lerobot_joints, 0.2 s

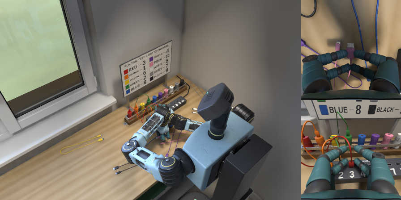R joints 7 20 -38 109 -42 -51 153, 573 -130 86, 97 -5 -24, -5 -100 1, 14, tips 18 -15 131, 19 15 131, -19 16 131, -19 -15 131. L joints 63 11 -82 88 64 -92 -118, 419 -26 20, -1 1 -100, 97 -24 -1, 10, tips 19 13 108, 19 -14 109, -19 -7 109, -19 6 109. Torso joints 677. Base. Camera -286 624 1294, 56 -44 -70, -64 -77 -2
{"right_j1.pos": 7.2, "right_j2.pos": 20.1, "right_j3.pos": -38.1, "right_j4.pos": 108.6, "right_j5.pos": -41.7, "right_j6.pos": -51.2, "right_j7.pos": 153.0, "right_grip.pos": 13, "right_thumb_x.pos": 18.3, "right_thumb_y.pos": -15.3, "right_thumb_z.pos": 130.9, "right_index_x.pos": 18.6, "right_index_y.pos": 15.2, "right_index_z.pos": 131.1, "right_middle_x.pos": -18.6, "right_middle_y.pos": 15.7, "right_middle_z.pos": 130.8, "right_ring_x.pos": -18.6, "right_ring_y.pos": -15.0, "right_ring_z.pos": 130.7, "left_j1.pos": 63.5, "left_j2.pos": 10.8, "left_j3.pos": -82.3, "left_j4.pos": 88.4, "left_j5.pos": 64.0, "left_j6.pos": -92.2, "left_j7.pos": -118.3, "left_grip.pos": 9, "left_thumb_x.pos": 18.6, "left_thumb_y.pos": 12.7, "left_thumb_z.pos": 108.4, "left_index_x.pos": 18.6, "left_index_y.pos": -13.6, "left_index_z.pos": 108.6, "left_middle_x.pos": -18.6, "left_middle_y.pos": -7.0, "left_middle_z.pos": 109.0, "left_ring_x.pos": -18.6, "left_ring_y.pos": 6.4, "left_ring_z.pos": 109.0, "t1.pos": 677.4, "forward.pos": 0.0, "left.pos": 0.0, "turn_left.pos": 0.0}

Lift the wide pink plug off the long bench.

{"right_j1.pos": 6.9, "right_j2.pos": 20.2, "right_j3.pos": -38.1, "right_j4.pos": 108.9, "right_j5.pos": -41.7, "right_j6.pos": -51.3, "right_j7.pos": 153.0, "right_grip.pos": 13, "right_thumb_x.pos": 18.3, "right_thumb_y.pos": -15.5, "right_thumb_z.pos": 130.7, "right_index_x.pos": 18.6, "right_index_y.pos": 15.5, "right_index_z.pos": 131.1, "right_middle_x.pos": -18.6, "right_middle_y.pos": 15.4, "right_middle_z.pos": 130.8, "right_ring_x.pos": -18.6, "right_ring_y.pos": -14.9, "right_ring_z.pos": 130.7, "left_j1.pos": 63.3, "left_j2.pos": 9.0, "left_j3.pos": -80.7, "left_j4.pos": 87.1, "left_j5.pos": 64.5, "left_j6.pos": -96.1, "left_j7.pos": -106.5, "left_grip.pos": 0, "left_thumb_x.pos": 18.6, "left_thumb_y.pos": 10.9, "left_thumb_z.pos": 107.9, "left_index_x.pos": 18.6, "left_index_y.pos": -10.3, "left_index_z.pos": 106.9, "left_middle_x.pos": -18.6, "left_middle_y.pos": -2.9, "left_middle_z.pos": 106.4, "left_ring_x.pos": -18.6, "left_ring_y.pos": 2.4, "left_ring_z.pos": 106.4, "t1.pos": 677.5, "forward.pos": 0.1, "left.pos": 0.1, "turn_left.pos": 0.0}
